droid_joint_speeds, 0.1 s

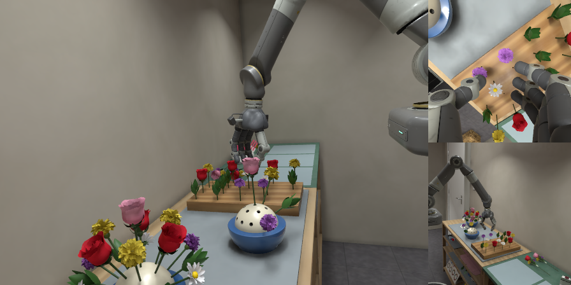R joints 5 31 -14 114 10 35 -3, 568 -143 195, 13 0 -99, 79 -61 11, 47, tips 0 -36 175, 30 34 178, 0 34 178, -30 34 178. Torso joints 865. Base. Camera 321 837 426, 35 -92 -16, -94 -34 -9

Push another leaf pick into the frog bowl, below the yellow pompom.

[-0.40, 0.46, -0.28, -0.62, -0.76, 0.22, -0.11, 0.69, 0.000, 0.000, 0.000, 0.000, 0.000, 0.000, 0.000, 0.000, 0.000, 0.000, 0.000, 0.000, 0.000, 0.000, 0.000, 0.00]
